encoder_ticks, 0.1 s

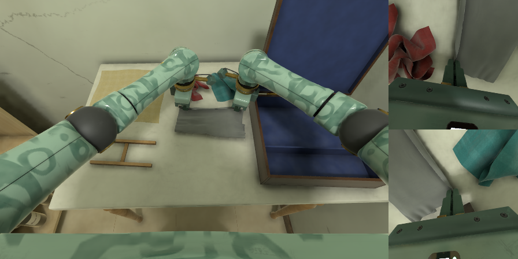R joints 62 22 -66 69 82 -98 1, 569 -160 21, 12 0 -99, 94 -33 11, 2. L joints 61 -4 -54 47 69 -103 -26, 574 32 21, 8 0 -100, -99 14 -8, 2. Torso joints 344. Base. Head 0 58. Camera 133 0 566, 53 0 -85, 0 -100 0
2749,2294,1297,2832,2983,935,2056,2,2742,2008,1435,2586,2830,873,1752,2,344,0,0,2048,2048,2708

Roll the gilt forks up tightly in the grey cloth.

2747,2295,1297,2836,2969,943,2070,4,2741,2009,1433,2589,2823,882,1752,4,344,0,0,2048,2049,2708
